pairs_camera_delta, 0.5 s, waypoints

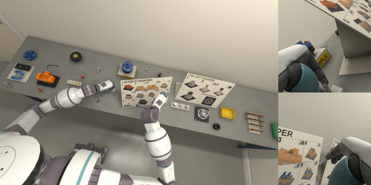R 149 62 987, 12 10 99, 67 -74 -1, 119, tips 21 -14 152, 30 130 154, 6 130 155. L -247 -39 1176, 13 16 98, -75 66 -1, 0, tips 21 -44 153, 24 -70 154, 9 -55 85. Base. Camera 1169, 11 -35 -93

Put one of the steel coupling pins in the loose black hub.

R: position x=+0 y=+0 z=+0 thumb thumb_x=+0 thumb_y=+0 thumb_z=+0 index index_x=+0 index_y=+0 index_z=+0 middle middle_x=+0 middle_y=+0 middle_z=+0 | L: position x=+2 y=-7 z=-20 grip=+1 thumb thumb_x=+1 thumb_y=-7 thumb_z=-2 index index_x=+1 index_y=+7 index_z=-2 middle middle_x=+0 middle_y=+0 middle_z=-5 | base forward=+0 left=+0 turn_left=+0.0
